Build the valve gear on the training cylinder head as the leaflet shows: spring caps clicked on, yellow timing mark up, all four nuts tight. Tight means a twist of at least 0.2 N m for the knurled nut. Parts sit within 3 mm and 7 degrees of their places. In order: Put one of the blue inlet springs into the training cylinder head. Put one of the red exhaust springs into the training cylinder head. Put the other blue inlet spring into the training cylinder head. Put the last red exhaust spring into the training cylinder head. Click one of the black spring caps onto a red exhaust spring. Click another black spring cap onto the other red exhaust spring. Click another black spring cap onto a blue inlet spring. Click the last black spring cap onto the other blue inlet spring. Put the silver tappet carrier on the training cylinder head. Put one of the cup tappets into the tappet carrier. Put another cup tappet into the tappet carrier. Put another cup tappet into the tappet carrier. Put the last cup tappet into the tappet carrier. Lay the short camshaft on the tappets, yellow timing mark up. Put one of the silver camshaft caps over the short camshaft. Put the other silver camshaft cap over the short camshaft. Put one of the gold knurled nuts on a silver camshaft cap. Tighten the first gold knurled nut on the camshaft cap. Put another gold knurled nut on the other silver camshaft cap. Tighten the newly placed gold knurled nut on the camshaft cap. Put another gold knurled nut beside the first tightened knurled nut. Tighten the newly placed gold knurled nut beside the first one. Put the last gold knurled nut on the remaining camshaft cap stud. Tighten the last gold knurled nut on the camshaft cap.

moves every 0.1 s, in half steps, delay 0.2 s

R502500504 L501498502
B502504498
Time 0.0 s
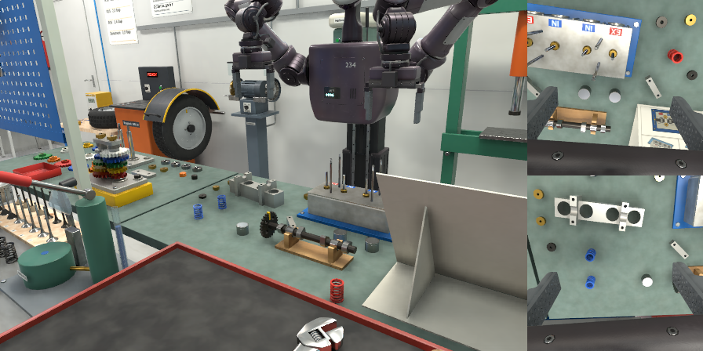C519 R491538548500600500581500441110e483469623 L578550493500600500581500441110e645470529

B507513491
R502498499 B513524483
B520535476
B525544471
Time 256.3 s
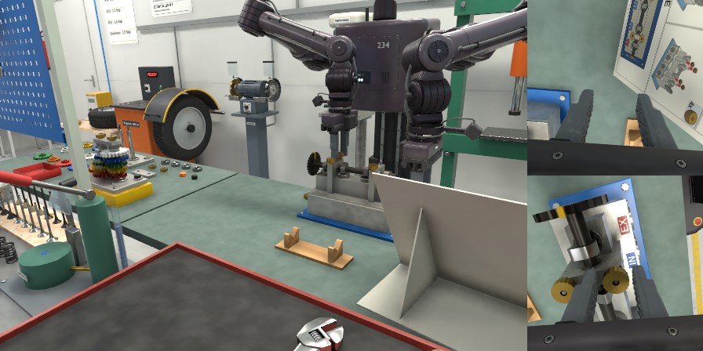C519 R551581523500600500566500575033e496481563 L578583442500600500438500421041e645493466

R501498502500386500500
R499500503498386501500
R499500503498388501500e517474503
R500498504500388500500
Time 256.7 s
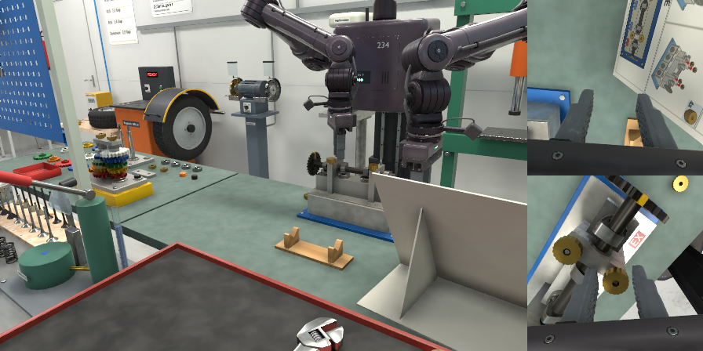C519 R551581522500600500496500600033e500475563 L578583442500600500438500421041e645493466

R500498504500386500500
R502498504500386500500e521474504
R499500503500386500500
R499498503500386500500
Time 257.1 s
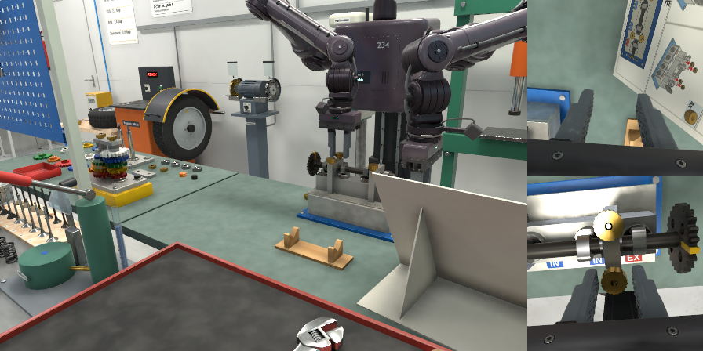C519 R551581522500600500415500553033e504469564 L578583442500600500438500421041e645493466

R500498504499386498500e524476505
R500500504499386498500
R501498502500386500500
R501498502498388501500
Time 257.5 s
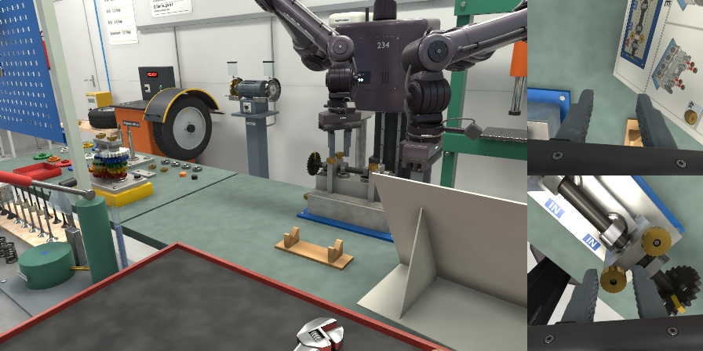C519 R551581522500600500402500479033e509463565 L578583442500600500438500421041e645493466

R499498503500388500500e532476503
R499498503500386500500
R499500503500386500500
R500500504500386500500
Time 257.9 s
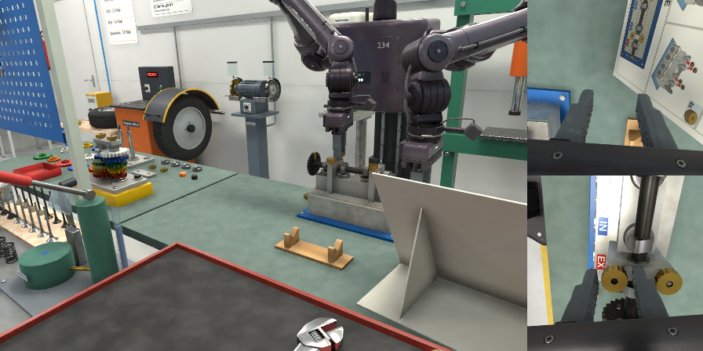C519 R551581522500600500452500412033e515458566 L578583442500600500438500421041e645493466

R500498504499386498500e537480503
R499498503500394500500
R499498503500436500500
R501500502500478500500
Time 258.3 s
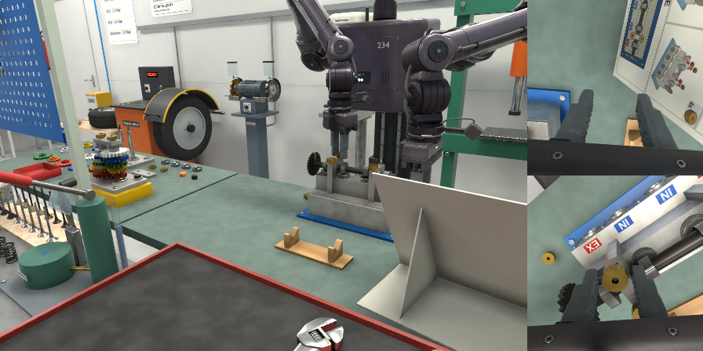C519 R551581523500600500547500412033e523453566 L578583442500600500438500421041e645493466

R499500503
hold
R500498504500502500467
hold
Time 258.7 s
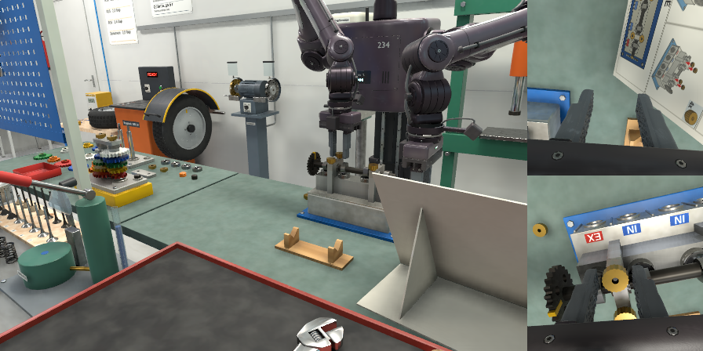C519 R551581522500600500571500429033e526452566 L578583442500600500438500421041e645493466

hold
hold
hold
hold
